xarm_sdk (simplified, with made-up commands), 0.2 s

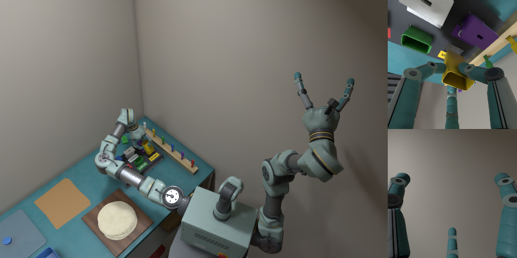R 229 -145 982, 96 21 18, 27 -86 -44, 142, tips 0 -82 147, 71 41 147, -71 41 147. L 377 547 157, 8 -34 -94, 77 62 -16, 26, tips 0 20 146, 17 -10 145, -20 -12 146. Base. Camera -511 -8 1533, 62 19 -76, 37 -93 7
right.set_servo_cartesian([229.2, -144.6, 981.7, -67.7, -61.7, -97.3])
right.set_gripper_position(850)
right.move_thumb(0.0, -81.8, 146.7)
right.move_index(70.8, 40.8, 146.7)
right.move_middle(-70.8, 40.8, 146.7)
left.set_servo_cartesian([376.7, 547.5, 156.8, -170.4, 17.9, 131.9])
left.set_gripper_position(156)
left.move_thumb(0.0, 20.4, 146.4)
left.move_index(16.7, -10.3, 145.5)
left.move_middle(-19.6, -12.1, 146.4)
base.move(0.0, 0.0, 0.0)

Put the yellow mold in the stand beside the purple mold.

right.set_servo_cartesian([228.9, -145.2, 981.7, -67.6, -61.7, -97.4])
right.move_index(70.7, 40.8, 146.8)
right.move_middle(-70.7, 40.8, 146.8)
left.set_servo_cartesian([376.6, 547.6, 155.9, -170.6, 18.0, 131.7])
left.set_gripper_position(68)
left.move_thumb(0.0, 8.6, 141.3)
left.move_index(5.0, -4.1, 140.2)
left.move_middle(-5.3, -1.5, 139.3)
base.move(0.2, -0.1, 0.0)
